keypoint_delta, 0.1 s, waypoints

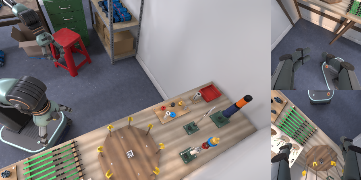R -255 595 220, 0 100 0, 30 0 95, 126, tips 0 -75 146, 12 74 147, -12 74 147. L -404 677 670, 45 82 -35, -61 0 -79, 29, tips 0 24 145, 12 -22 146, -12 -22 146. Base. Camera 1633, 7 82 56, 100 -9 0

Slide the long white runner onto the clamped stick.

R501500502499499499499500499 L501500501496501497502501504t500501500i500499500m500499500 B536554459
